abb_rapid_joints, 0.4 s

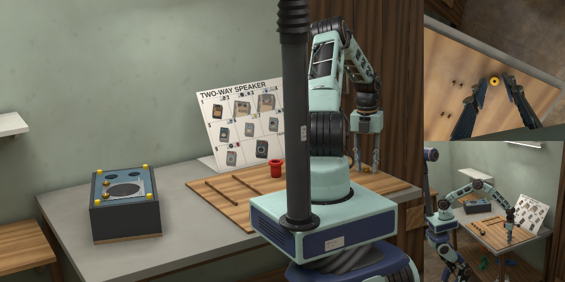R joints 38 54 -17 78 18 51 -10, 426 -445 35, 0 0 -100, -76 -65 0, 39. Torso joints 354. Base. Camera -1165 812 796, 87 -39 -31, -43 -90 -7
MoveAbsJ [37.6,54.4,-17.4,77.6,18.3,50.8,-10.2], vmax, fine, tool0;
g_MoveTo 39.0;
Set_torso [354.2];
Set_base [0.0,0.0,0.0];

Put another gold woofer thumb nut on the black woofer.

MoveAbsJ [37.5,54.4,-17.4,77.7,18.3,50.7,-10.1], vmax, fine, tool0;
g_MoveTo 8.0;
Set_base [0.0,-0.1,0.0];
